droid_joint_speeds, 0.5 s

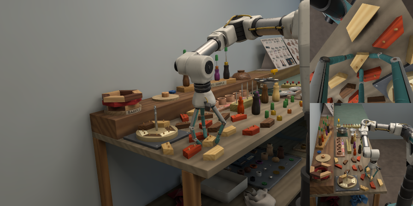R joints 96 27 -112 110 -96 79 -105, 402 -61 19, 3 -15 -99, 99 15 0, 58, tips 0 -35 199, 31 18 199, -31 18 199. Torso joints 378. Base. Camera -88 833 403, 62 -75 -22, -78 -62 -7

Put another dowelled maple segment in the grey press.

[0.00, 0.00, 0.00, 0.00, 0.00, 0.00, 0.00, 0.73, 0.000, 0.013, 0.000, -0.011, -0.006, 0.000, 0.012, -0.008, 0.000, 0.000, 0.000, 0.000, 0.000]
